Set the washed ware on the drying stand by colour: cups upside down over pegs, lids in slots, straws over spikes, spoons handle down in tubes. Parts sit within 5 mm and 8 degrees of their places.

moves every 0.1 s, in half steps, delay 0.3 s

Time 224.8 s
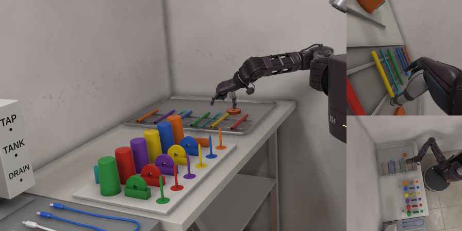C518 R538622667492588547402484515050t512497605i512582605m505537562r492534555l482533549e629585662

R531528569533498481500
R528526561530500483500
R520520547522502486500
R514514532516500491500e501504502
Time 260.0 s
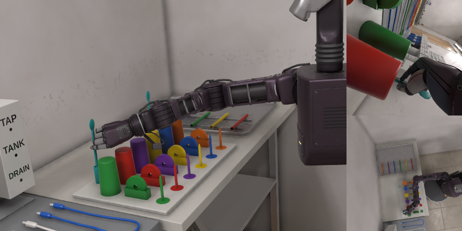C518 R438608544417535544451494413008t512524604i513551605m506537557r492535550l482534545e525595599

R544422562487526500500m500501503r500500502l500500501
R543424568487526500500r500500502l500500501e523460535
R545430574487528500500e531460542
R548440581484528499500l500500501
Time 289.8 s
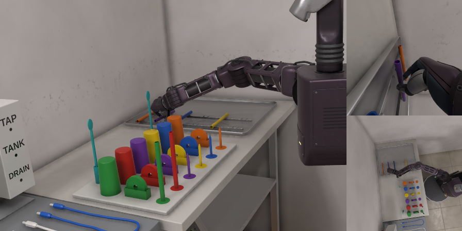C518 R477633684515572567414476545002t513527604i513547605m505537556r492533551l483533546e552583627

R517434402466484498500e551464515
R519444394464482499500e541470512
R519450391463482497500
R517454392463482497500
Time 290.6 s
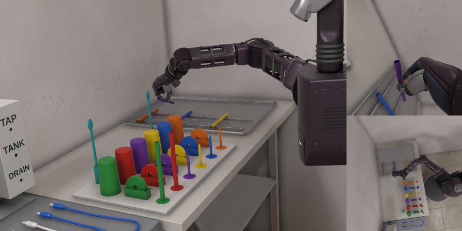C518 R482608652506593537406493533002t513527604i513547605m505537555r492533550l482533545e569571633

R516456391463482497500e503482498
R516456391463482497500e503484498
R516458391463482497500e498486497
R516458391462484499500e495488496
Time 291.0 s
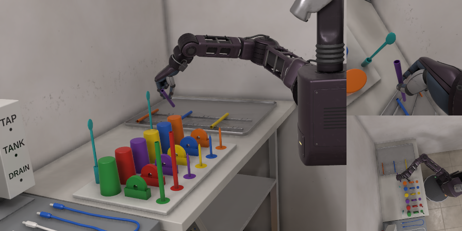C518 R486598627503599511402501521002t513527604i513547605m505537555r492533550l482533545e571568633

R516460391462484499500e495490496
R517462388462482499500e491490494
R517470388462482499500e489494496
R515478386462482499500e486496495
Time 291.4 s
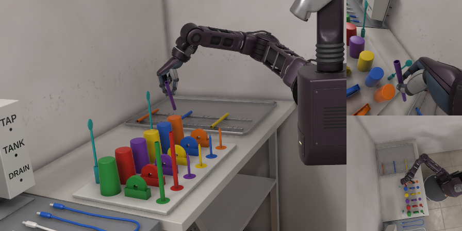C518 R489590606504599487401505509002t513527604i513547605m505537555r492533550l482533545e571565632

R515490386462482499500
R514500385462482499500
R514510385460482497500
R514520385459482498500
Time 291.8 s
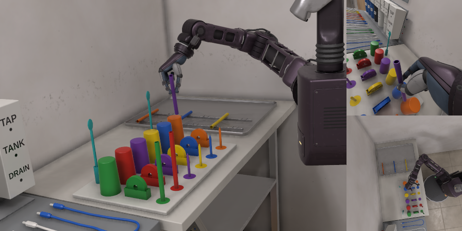C518 R493584583508593464400507495002t513527604i513547605m505537555r492533550l482533545e568564631

R515530389462482499500
R514534398464484499500e472518493
R512532412469488498500
R507526432476490498500
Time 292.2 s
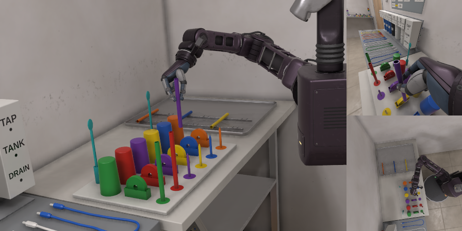C518 R496586561515580443402504481002t513527604i513547605m505537555r492533550l482533545e563567630

R505516459486494501500
R503508480
R502502493497500500500t502508498i501493498m500501499r500501499l500501499
hold
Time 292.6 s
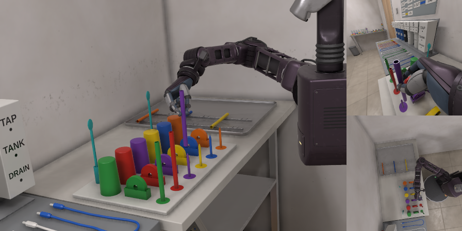C518 R498592545521569431404501472002t513527604i513547605m505537555r492533550l482533545e559570629

hold
R500498497504500502500
R502498499505500504500
Rt500508498r500501499l500501500
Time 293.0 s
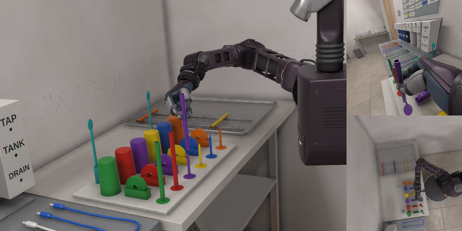C518 R498592544521567429404500471002t514527604i513547606m505537554r492534549l482534544e559570629

R502502499
R500512497
R500522497
R500532497
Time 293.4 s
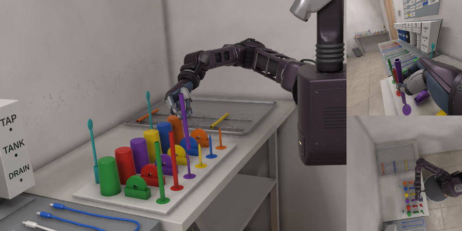C518 R499592544520569431404499471002t514528604i513547606m505538554r492535548l482534544e559570629

R502538499
R502546499
R502550499
R500552497
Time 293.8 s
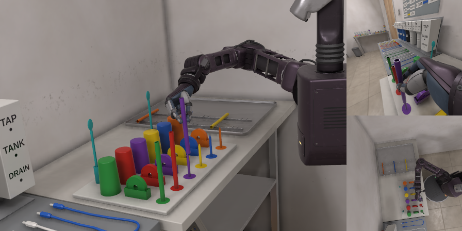C518 R498597544520569431404499471002t513528604i513547606m505538554r492535548l482535544e559572629

R500550497
R500542497e496508498
R502530499e500502500
R502516499e499500498
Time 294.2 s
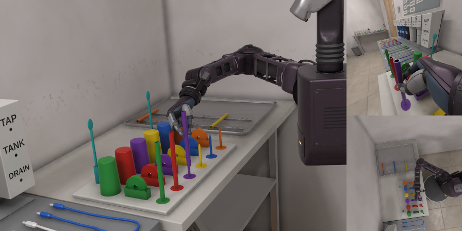C518 R499606544520569431404499471002t513528604i513547606m505538554r492535548l482535544e558575629

Re500506500
hold
hold
hold
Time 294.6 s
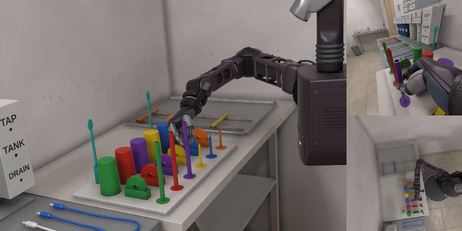C518 R499612544520569431404499471002t513528604i513547606m505538554r492535548l482535544e558577629

R500498497502502499500t500504499i501496499
Rt501500500i500499500
R500500497500502500500t500498500i500502500
R501500502t500496500i499504500
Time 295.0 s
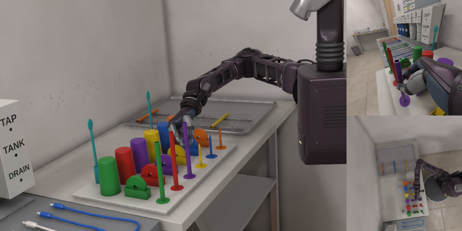C518 R498612544520569431404500472003t513528604i513548606m505538554r492535548l482535544e558577629

R498496521503500500500t500490500i499513499m500500502r500500502l500500501
R495490544506502501500m500499503l500499503
R504484566514506502500t500496500i500508500r500499505
R516482582524514502500t499500500i500502500m500498504r500500503l501499504
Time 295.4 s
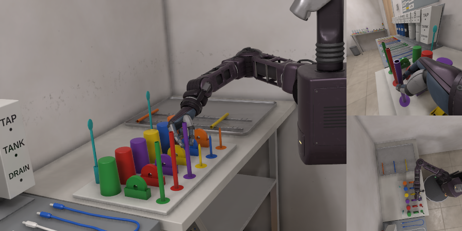C518 R498612544520569431404500472007t513524605i513551606m505538554r492535548l482535544e558577629

R528482591531518502500m500500505r500500503l501499502
R532486591536520501500m500500505r500500502l501499502
R534492592536520501500m500500502l500500501
R532498591538520501500m500500502r500500501l500500501
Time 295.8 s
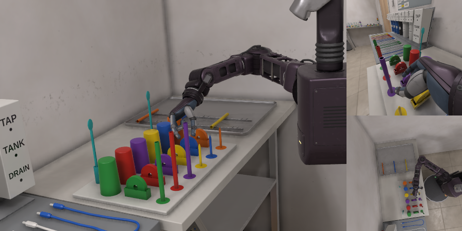C518 R500610559515577438402501479017t513518605i513561606m505536558r492535553l482534548e566577633

R534504592537522500500r500500501l500500501
R534508592537522500500
R532510591536520501500r500499501
R531512592537520503500
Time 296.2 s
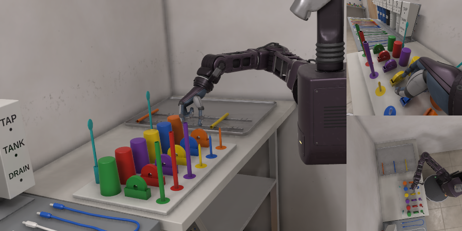C518 R507609581506591460400504495017t513519605i513560605m505536562r492534555l482533549e584577636

R531514592538520501500
R531516592538522501500
R530516590536522501500e548524494
R531518589536522501500
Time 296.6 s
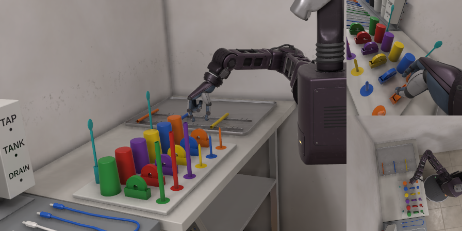C518 R513612600500598483401502510017t513519605i513560605m505536563r492534555l482533550e595580636

R531520589537520500500
R528522589538520501500e542522489
R528524589537520503500e539522489
R527528587537522503500e537520490
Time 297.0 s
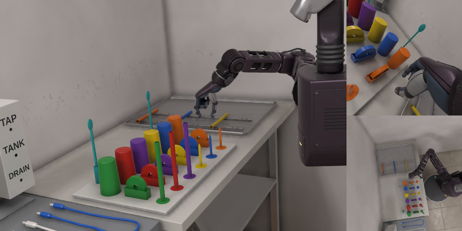C518 R518615617498600504403497523017t513519605i513560605m505536563r492534556l482533550e602584636

R529534586536522501500
R528536584536522501500
R525536581536520501500
R524536572533518501500
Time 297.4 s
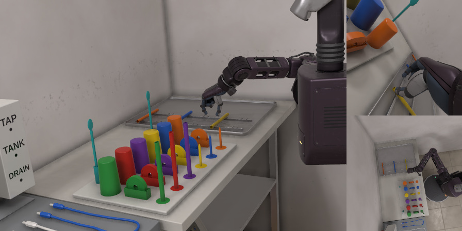C518 R525621638500595531408487537017t513519605i513560605m505536563r492534556l482533550e611588633

R519530556526514501500
R511520539518510501500
R504510519
R501504504504502499500
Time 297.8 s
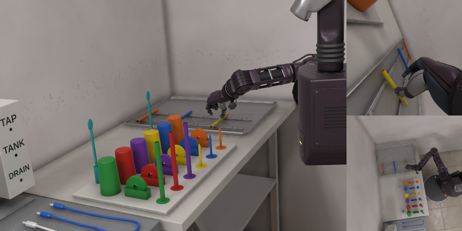C518 R529627652504587549413479544017t513519605i513560605m505536563r492534556l482533550e614589632

R500500500
hold
R499498498
hold
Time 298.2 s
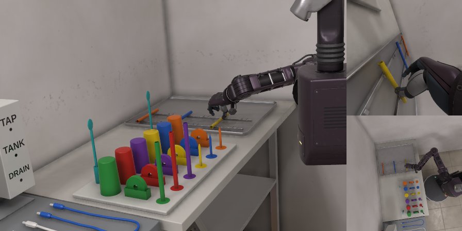C518 R530629656505584554414476545017t513519605i513560605m505536563r492534556l482533550e615588632

hold
R498498497
R496498498
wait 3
R500512497t500506500i500495500
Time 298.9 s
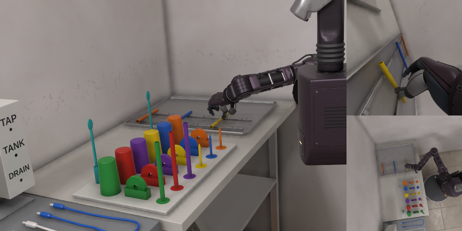C518 R530629656505584554414476545017t513519605i513560605m505536563r492534556l482533550e614588632

R500524497500500503500e502506499
R500528497t500506500i500494500e502508499
R502522499t500505500i500494500
R500514497t500505500i500494500
R499508498t500505500i501494500
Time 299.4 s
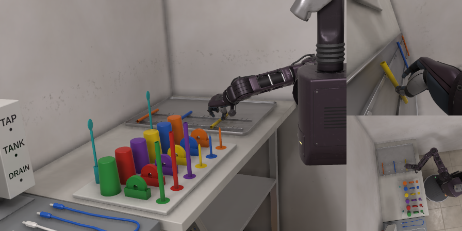C518 R530631656505584554414476545011t513523605i513557606m505536563r492534556l482533550e614589633

Rt500505500i501494500
Rt500502499i500497499
Rt501507497i501493497m500500498r500500499l500500499
Rt501508497i501492497m500500497r500500497l500500498
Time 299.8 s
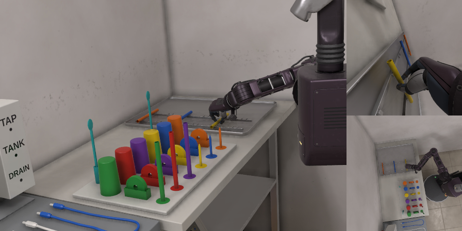C518 R530635656504584554415475545003t513528605i513551606m505536563r492534556l482533550e614589633

Rt501509497
Rm500500497r500500497l501500498
Rm500500497l501500498
R498488494t501508498i501492497r500500498
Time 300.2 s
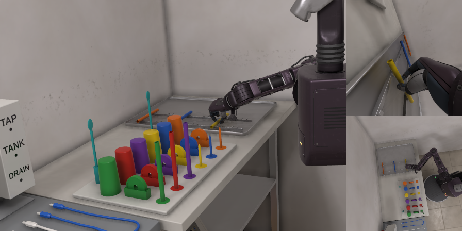C518 R530635656504584554414475545001t513529604i513549605m505536561r492534554l482533549e614589633

R496470488496498501500m500500497r500500498l500500498
R488450474487496502500
R479438455477492502500
R471432437468488504500i501493498m500501498r500501499l500501499
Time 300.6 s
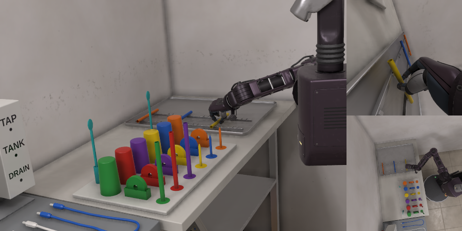C518 R530634656504584554414475545001t513529604i513549605m506536558r492533551l483533547e614589633

R467432425464488505500
R466436421464488505500
R464440417464488505500
R461444417462488506500r499501499l500501499
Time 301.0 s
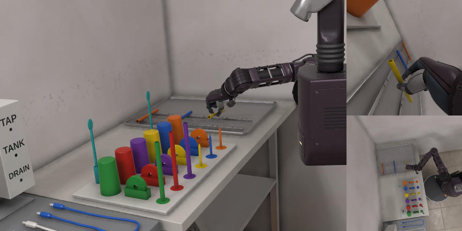C518 R526623648500591542413480544001t513529605i513549605m506537555r492534550l482533545e613588633

R461448417462488506500
R461450414462486506500
R460452413462486506500
R460456413463488507500
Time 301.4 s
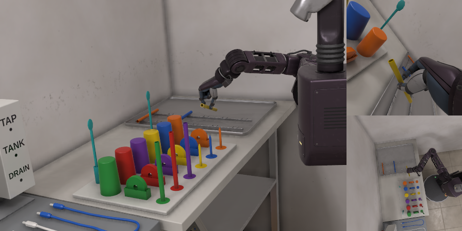C518 R518610629494599514409489541001t513529604i513549605m506538554r492535549l482535544e604584635

R460460413463488507500
R461468414464488505500
R464474417466488505500
R468482429471490504500
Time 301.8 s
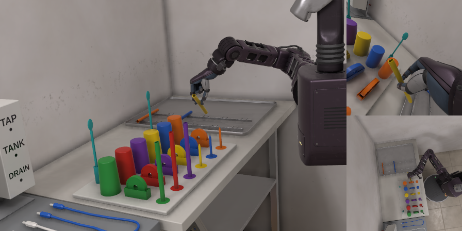C518 R511602613490599491407494535001t513529604i513549605m506538554r491535548l482535544e596581636

R477490445478492504500e478486497
R485496466487496502500e489488498
R494498485494498502500
hold
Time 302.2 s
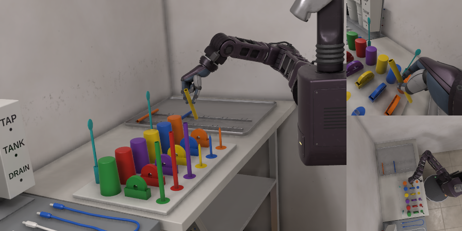C518 R504596595489593466404499528001t513529604i513549605m506538554r491535548l482535544e587576636

hold
hold
hold
hold
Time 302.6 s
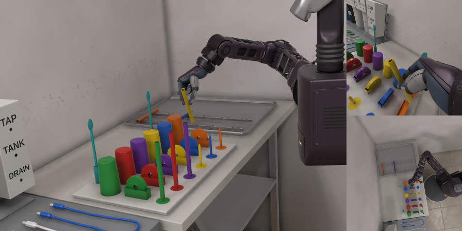C518 R502596592488592462404499527001t513529604i513549605m506538554r491535548l482535544e586575636

R502500499
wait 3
B498496503
B493486513
B487472526
B483460536
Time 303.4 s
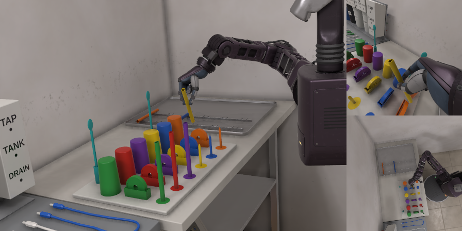C518 R502596593488592462404499527001t513529604i513549605m506538554r491535548l482535544e586575636

B481454541
B481456540
B484463533
B489475523
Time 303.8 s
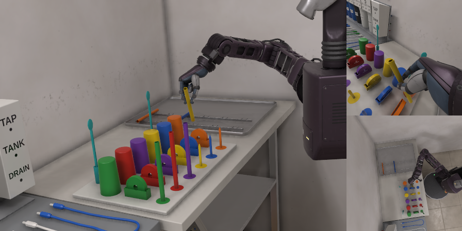C518 R504596596492592461402499519001t513529604i513549605m506538554r491535548l482535544e585576645

B495489511
B494492509
B487482518
B479468531
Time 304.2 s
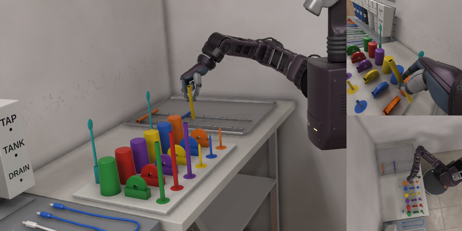C518 R506596601495592460400499510001t513529604i513549605m506538554r491535548l482535544e580575658

B474459539
B473458541
B475462538
B481471529
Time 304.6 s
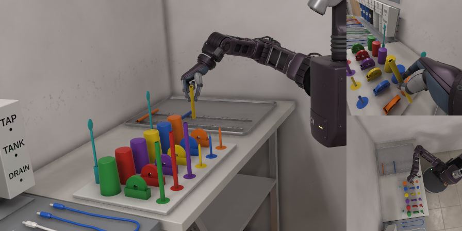C518 R508596604498592460400499501001t513529604i513549605m506538554r491535548l482535544e578576667

B490485515
hold
hold
hold
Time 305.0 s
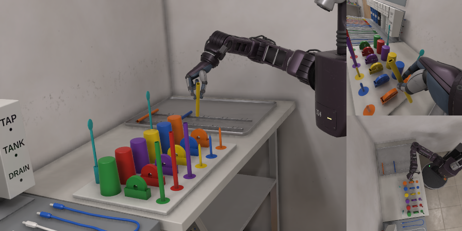C518 R512596608502592460400499493001t513529604i513549605m506538554r491535548l482535544e576575676

hold
hold
hold
hold
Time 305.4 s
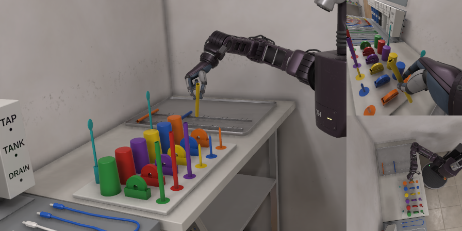C518 R511596607502592460400499493001t513529604i513549605m506538554r491535548l482535544e575575676

R500494483494498499500
R499486468488496497500
R496482451479494495500
R494480435474492495500
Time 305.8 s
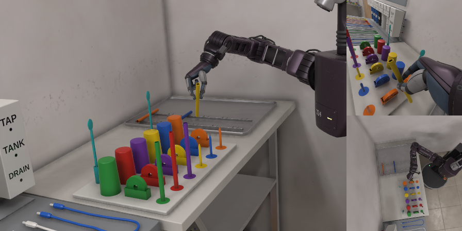C518 R511596607502592460400499493001t513529604i513549605m506538554r491535548l482535544e575575676

R493482423471490494500
R492486419468488494500
R492492416465488493500
R494496415465488493500
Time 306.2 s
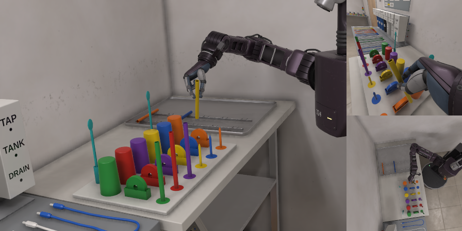C518 R510592594508583445401501487001t513529604i513549605m506538554r491535548l482535544e569573673

R494500415465490493500
R494504415468490494500e459498471
R493508420471490494500
R494512432474490495500
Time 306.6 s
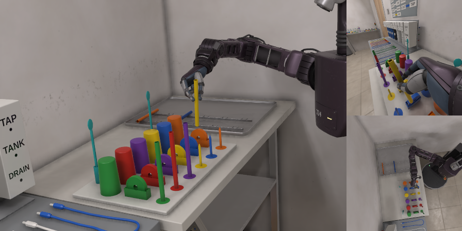C518 R509590577517568429402502479001t513529604i513549605m506538554r491535548l482535544e561573669

R496512448478494497500
R498510464483496498500
R500504480
R501502492
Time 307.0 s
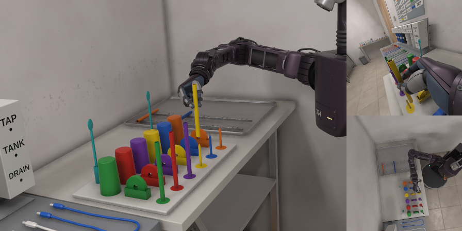C518 R508592563524553419404501472001t513529604i513549605m506538554r491535548l482535544e554574663

hold
hold
R503498500501500502500
R506498501
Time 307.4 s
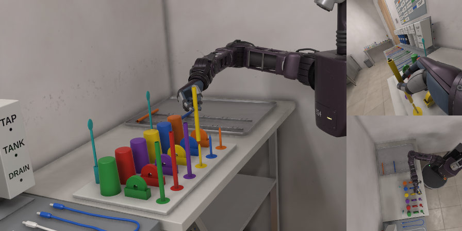C518 R508593560525550417404501471001t513529604i513549605m506538554r491535548l482535544e553575662

hold
R504502499
R502512499t502508498
R502524499
R502532499
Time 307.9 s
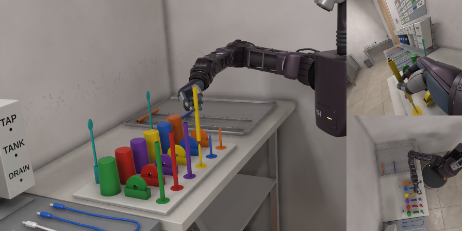C518 R508592561525550417404500471001t513529604i513549605m506538554r491535548l482535544e553575662

R503540498
R503550498
R500556497t498507497i501492497e496512495
R499558498e497514500
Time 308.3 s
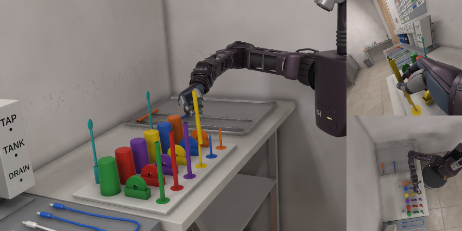C518 R508596561525550417404500471001t515529605i513549605m506538554r491535548l482535544e553576662

R499556498
R502548499
R502538499t496508498i501493498
R500524497503500500500
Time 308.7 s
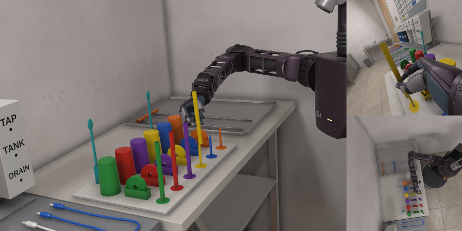C518 R508606561525550417404499471001t516529604i513548605m506538554r491535548l482535544e553579662

R500512497
hold
hold
R499492498
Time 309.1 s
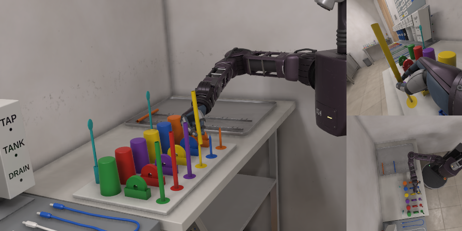C518 R508612561525550417404499471002t515529605i513548605m506538554r491535548l482535544e552582662

R499482498
R500484497
hold
hold
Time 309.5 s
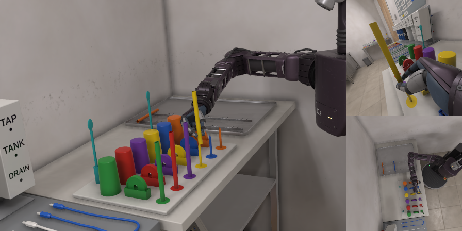C518 R508612561525551418404500471002t513529605i513548605m506538554r491535548l482535544e552581662

R502498499t502509498
hold
hold
R498492517506504498500
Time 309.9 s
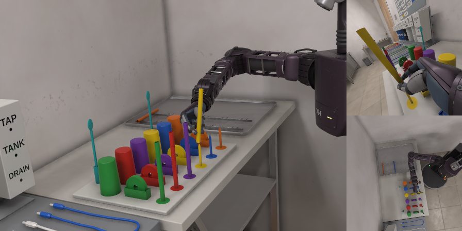C518 R508610561525551418404500471002t511529604i513549605m506538554r491535548l482535544e552581662

R493484540513506498500
R490474567522510496500
R488470584529512496500
R484468599534514495500
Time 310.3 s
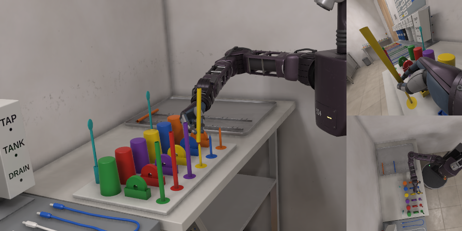C518 R507609563524553418404501473001t512529605i513549605m506538554r491535548l482535544e554579664

R482470603536516495500
R481478606538516494500
R480484607537516493500
R479492610537516493500
